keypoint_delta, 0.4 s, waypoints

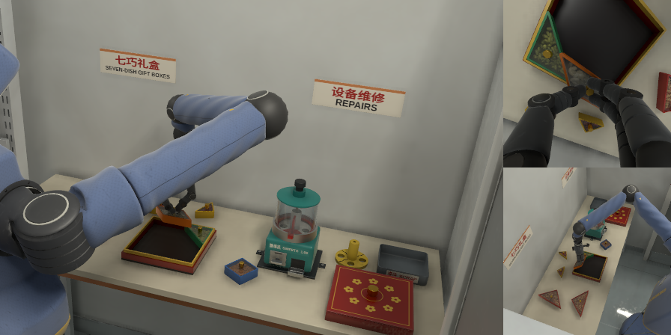R -192 896 1634, -10 99 -2, -96 -10 -27, 2, tips 0 -13 176, 15 9 178, -15 14 178. Base. Camera 1012, 3 41 91, 100 -8 0

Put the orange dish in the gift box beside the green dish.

R498518498495500501504501503t500503499i500498499m500495498 B500500500
